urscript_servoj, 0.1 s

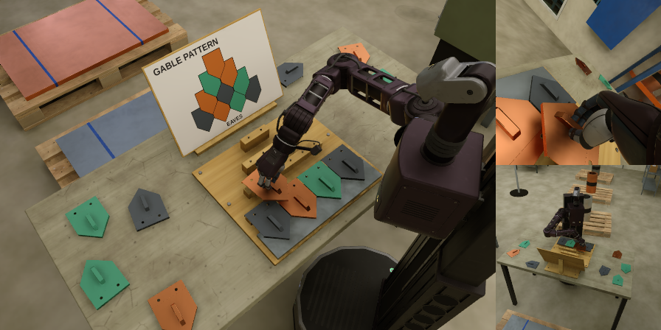R joints 70 42 -78 128 63 -62 19, 399 -1 88, 3 0 -100, 41 91 2, 7, tips 12 31 103, 20 51 105, 4 51 104, -9 36 47, -18 35 43. Torso joints 627. Base. Camera 211 606 1055, 23 -54 -81, -93 -37 -2
servoj([1.2191, 0.7343, -1.3653, 2.2263, 1.1080, -1.0780, 0.3351])
rq_move(232)
set_thumb([0.012, 0.031, 0.103])
set_index([0.020, 0.051, 0.105])
set_middle([0.004, 0.051, 0.104])
set_ring([-0.009, 0.036, 0.047])
set_little([-0.018, 0.035, 0.043])
set_torso([0.627])
set_base([0.000, 0.000, 0.0000])

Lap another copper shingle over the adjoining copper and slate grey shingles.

servoj([1.1756, 0.7118, -1.3787, 2.2368, 0.9924, -1.0951, 0.4398])
rq_move(254)
set_thumb([0.013, 0.043, 0.098])
set_index([0.019, 0.044, 0.103])
set_middle([0.005, 0.045, 0.102])
set_base([0.000, 0.000, 0.0005])
